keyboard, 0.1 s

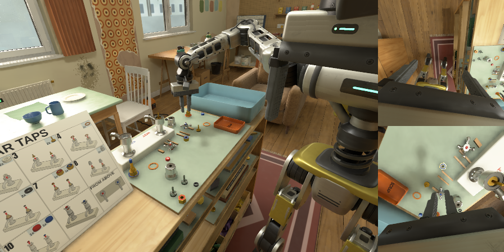R -28 370 797, 0 100 0, -95 0 -32, 18. L 151 123 202, 0 100 0, -63 0 78, 110. Base. Camera 513, -2 50 87, 100 4 0

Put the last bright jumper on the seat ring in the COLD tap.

R> d17 f13 w6
